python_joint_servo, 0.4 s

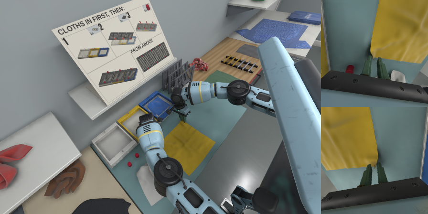R joints 109 7 -111 40 111 -86 -60, 604 -133 27, -25 0 -97, 97 0 -25, 16. L joints 107 3 -104 36 106 -88 -58, 603 105 29, -25 1 -97, -97 -1 25, 16. Torso joints 432. Base. Camera 279 320 821, 50 -42 -76, -72 -69 -9
right.servo_j([1.911, 0.115, -1.938, 0.691, 1.945, -1.493, -1.040])
right.gripper.move(0.016)
left.servo_j([1.871, 0.051, -1.823, 0.624, 1.842, -1.544, -1.011])
left.gripper.move(0.016)
torso.move(0.432)
base.move(0.000, 0.000, 0.000)

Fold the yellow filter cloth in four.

right.servo_j([1.940, 0.144, -1.934, 0.754, 1.929, -1.473, -1.007])
right.gripper.move(0.019)
left.servo_j([1.894, 0.075, -1.816, 0.674, 1.833, -1.536, -0.986])
left.gripper.move(0.019)
